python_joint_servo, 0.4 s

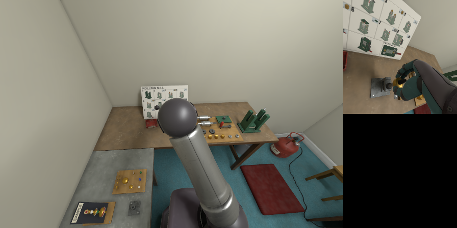R joints -48 42 -25 94 -28 27 76, 586 212 960, -1 0 -100, 93 -36 -1, 21, tips 16 29 124, 23 64 125, 6 66 125, -10 41 57, -22 41 52. Torso joints 724. Base. Camera 22 166 1612, 70 9 -71, 13 -99 0
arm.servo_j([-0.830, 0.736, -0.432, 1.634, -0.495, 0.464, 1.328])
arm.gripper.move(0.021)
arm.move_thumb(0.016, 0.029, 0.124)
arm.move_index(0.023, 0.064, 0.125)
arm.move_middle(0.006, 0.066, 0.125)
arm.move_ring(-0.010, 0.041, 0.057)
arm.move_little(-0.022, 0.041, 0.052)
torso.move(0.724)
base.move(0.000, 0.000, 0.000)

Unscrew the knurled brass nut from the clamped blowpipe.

arm.servo_j([-0.245, 0.640, 0.146, 1.741, -0.578, 0.146, 0.536])
arm.gripper.move(0.007)
arm.move_thumb(0.015, 0.041, 0.120)
arm.move_index(0.022, 0.058, 0.124)
arm.move_middle(0.006, 0.060, 0.123)
arm.move_ring(-0.011, 0.042, 0.056)
arm.move_little(-0.022, 0.042, 0.051)
